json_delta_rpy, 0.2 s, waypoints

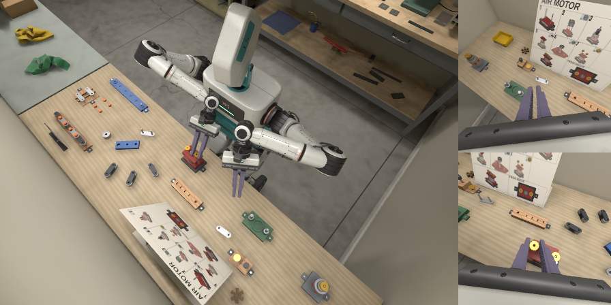R 357 11 128, 59 13 -80, 21 -98 0, 25. L 410 287 223, 47 33 -82, 57 -82 0, 9. Base. Camera 700 456 1151, -38 -29 -88, -65 76 3

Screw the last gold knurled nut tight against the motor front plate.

{"right": {"position": {"x": 0.4, "y": -0.5, "z": -0.8}, "grip": 0.15}, "left": {"position": {"x": 0.2, "y": -0.1, "z": 0.1}, "grip": 0.08}}
